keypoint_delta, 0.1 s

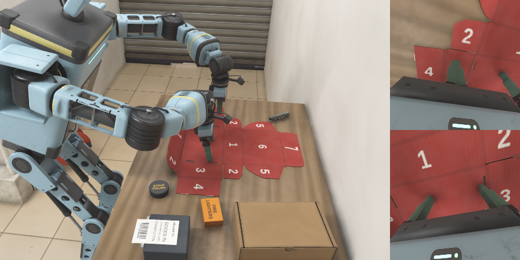R 63 782 994, 18 98 -2, -9 0 -100, 109. L 109 755 1211, 2 100 -5, -13 -5 -99, 0. Base. Camera 799, 0 58 82, 100 -1 0

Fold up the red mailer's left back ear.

R499521499498500504499500495 L545509511491502510496500518 B500500500
